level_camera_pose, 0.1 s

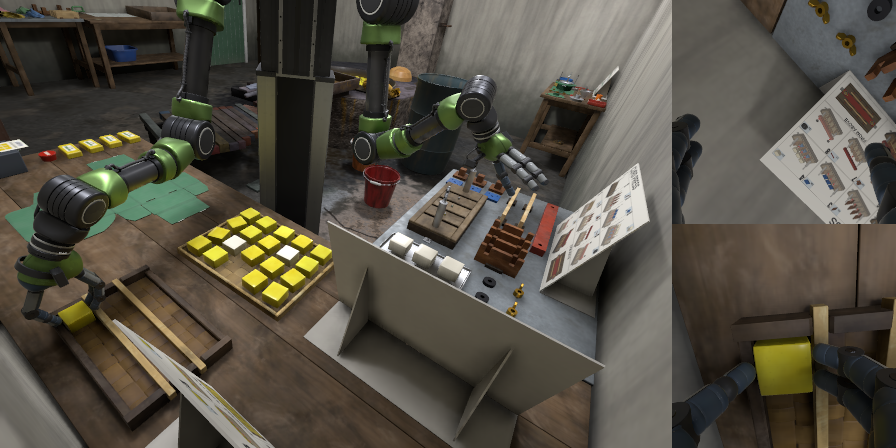R -461 577 431, 0 100 0, 60 0 80, 45, tips 0 -32 145, 12 31 147, -12 31 147. L 479 335 681, 60 56 -57, 20 59 79, 126, tips 0 75 145, 12 -74 147, -12 -74 147. Base. Camera 622, 6 58 81, 99 -11 0
R385644358500600500560500580045t500500500i500500500m500500500 L620584420560556443520559579126t500500500i500500500m500500500 B500500500

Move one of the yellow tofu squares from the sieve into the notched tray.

R385642358500600500560500580046t500499500i500501500m500501500
